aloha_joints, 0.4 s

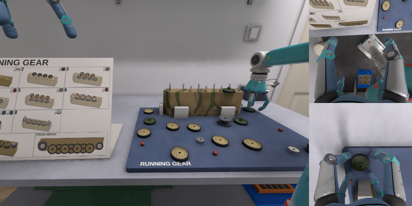R joints -1 80 -2 50 -95 80 48, 247 -796 840, -1 -1 -100, -4 100 -1, 62, tips 0 -38 123, 38 0 123, 0 38 123, -38 0 123. L joints 110 19 -70 75 -73 97 -10, 415 -52 1112, 0 0 -100, 0 -100 0, 126, tips 0 73 123, 73 0 123, 0 -73 123, -73 0 123. Torso joints 444. Base. Head -43 21. Camera 145 -63 1076, 68 -64 -36, -68 -73 0
[1.913, 0.333, -1.228, 1.304, -1.277, 1.688, -0.172, 1.00, 0.000, 0.073, 0.123, 0.073, 0.000, 0.123, 0.000, -0.073, 0.123, -0.073, 0.000, 0.123, -0.017, 1.397, -0.039, 0.870, -1.663, 1.399, 0.829, 0.49, 0.000, -0.038, 0.123, 0.038, 0.000, 0.123, 0.000, 0.038, 0.123, -0.038, 0.000, 0.123, 0.444, 0.000, 0.000, 0.000, -0.749, 0.366]

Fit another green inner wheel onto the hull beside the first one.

[1.913, 0.333, -1.228, 1.304, -1.277, 1.688, -0.172, 1.00, 0.000, 0.073, 0.123, 0.073, 0.000, 0.123, 0.000, -0.073, 0.123, -0.073, 0.000, 0.123, -0.005, 1.381, -0.053, 0.855, -1.671, 1.385, 0.821, 0.49, 0.000, -0.037, 0.123, 0.038, 0.000, 0.123, 0.000, 0.038, 0.123, -0.038, 0.000, 0.123, 0.444, 0.000, 0.000, 0.000, -0.749, 0.366]
